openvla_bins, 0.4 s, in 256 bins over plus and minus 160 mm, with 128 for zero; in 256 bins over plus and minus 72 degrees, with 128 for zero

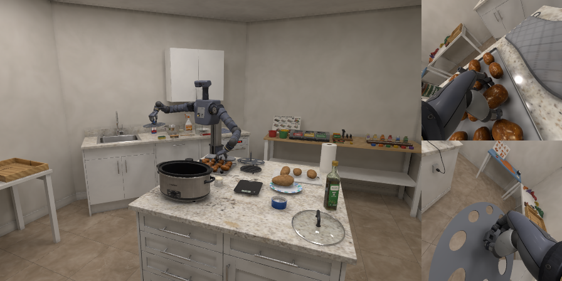R -605 -183 2643, 0 97 23, -47 20 -86, 9, tips 15 30 124, 15 62 126, 7 45 63, -10 43 56, -22 42 51. L 95 195 2214, 0 97 22, 96 7 -28, 59, tips 14 -10 124, 24 -85 125, 6 -84 125, -10 -40 66, -21 -39 60. Base. Camera 715, 0 -97 -22

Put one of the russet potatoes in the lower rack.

128 128 128 128 128 128 0 128 128 128 128 128 128 128 128 128 128 128 128 128 128 128 128 129 128 128 128 128 130 129 121 128 128 134 128 128 134 128 128 128 128 128 128 128 128 128 128
